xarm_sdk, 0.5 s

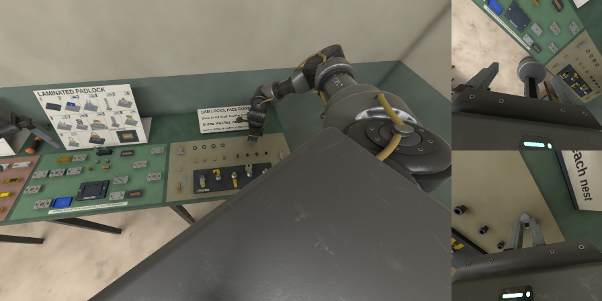R 446 -459 12, 0 0 -100, 65 -76 0, 17. L 549 228 406, 0 0 -100, 0 -100 0, 110. Head -36 58. Camera 106 -41 745, 43 -31 -85, -58 -81 0
right.set_servo_cartesian([446.5, -458.9, 12.1, 179.9, 0.1, 40.6])
right.set_gripper_position(132)
left.set_servo_cartesian([549.3, 228.1, 406.4, -180.0, 0.1, 0.0])
left.set_gripper_position(850)
head.move(-35.7, 57.7)

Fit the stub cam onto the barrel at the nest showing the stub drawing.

right.set_servo_cartesian([446.0, -458.5, 48.2, 179.9, 0.1, 39.9])
right.set_gripper_position(70)
left.set_servo_cartesian([549.3, 228.3, 406.4, -180.0, 0.1, 0.1])
head.move(-35.6, 57.7)
